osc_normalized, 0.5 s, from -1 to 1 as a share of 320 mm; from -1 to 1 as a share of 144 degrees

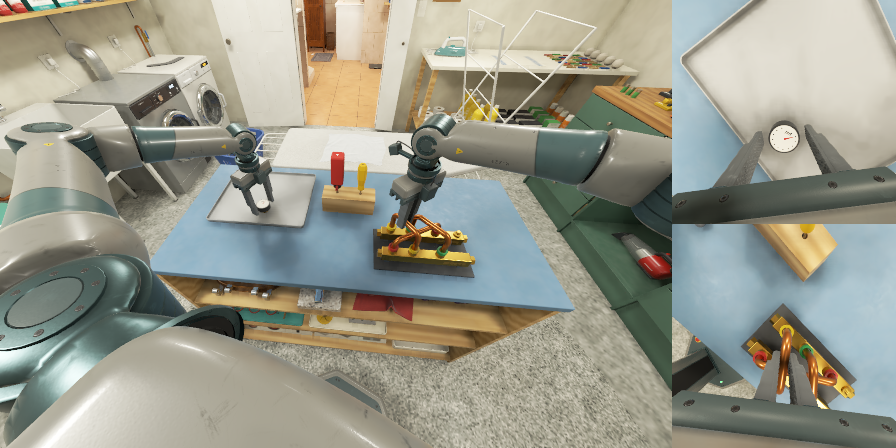R 589 68 134, 1 0 -100, 86 -51 1, 15. L 516 559 34, 0 0 -100, 100 -4 0, 72. Base. Head 28 49. Camera 124 40 618, 57 31 -76, 48 -88 0

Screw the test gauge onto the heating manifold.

[0.001, 0.000, 0.000, -0.001, -0.001, 0.000, 0.44, -0.001, 0.000, 0.000, -0.001, 0.001, 0.000, 0.39, 0.000, 0.000, 0.000, 0.000, 0.000]
